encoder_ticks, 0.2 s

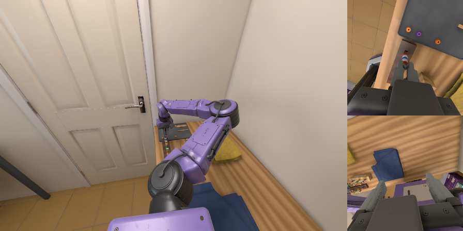R joints 148 2 83 62 88 145 -170, 355 46 496, 0 0 -100, 0 -100 0, 94. L joints 114 32 -91 107 99 -87 -6, 66 665 111, 0 0 -100, 97 26 0, 12. Torso joints 699. Base. Head 84 33. Camera 59 89 635, 9 83 -55, 99 -10 0
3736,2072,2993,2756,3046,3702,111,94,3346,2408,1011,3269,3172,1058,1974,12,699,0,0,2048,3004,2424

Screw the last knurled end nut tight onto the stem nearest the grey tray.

3734,2073,2994,2759,3046,3699,114,94,3323,2409,1013,3268,3195,1039,1591,7,700,0,0,2048,3003,2424
